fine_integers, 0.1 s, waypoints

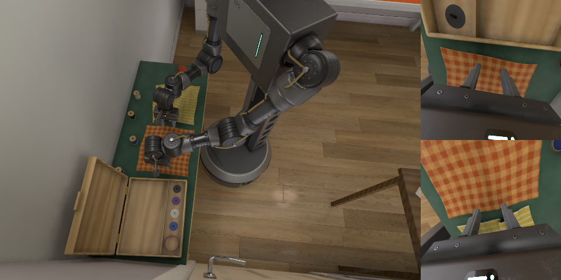R 445 -90 57, 7 9 -99, 78 -63 0, 45. L 575 91 56, 3 4 -100, 77 -64 0, 45. Base. Camera 592 509 1155, -24 -35 -91, -86 51 3
44515,-9021,5717,-27871,-13368,-1575,4531,57458,9120,5633,-28256,-13234,-679,4463,0,0,0

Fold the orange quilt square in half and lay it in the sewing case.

44084,-8766,1717,-27902,-13342,-1668,4531,57458,9120,1633,-27885,-13964,-653,4463,3,0,-3
